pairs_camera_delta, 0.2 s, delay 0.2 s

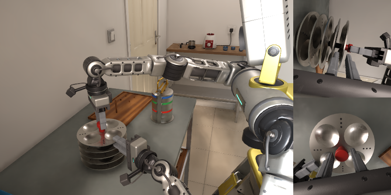R -164 91 789, 2 90 43, -45 -37 81, 42. L -100 152 743, -72 -28 63, -2 -90 -43, 17. Base. Camera 581, -2 -90 -43

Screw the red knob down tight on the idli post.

R: position x=+0 y=+0 z=+0 rotation rx=-1.2 ry=-45.5 rz=-21.5 grip=+1 | L: position x=+0 y=+0 z=+0 | base forward=+0 left=+0 turn_left=+0.0
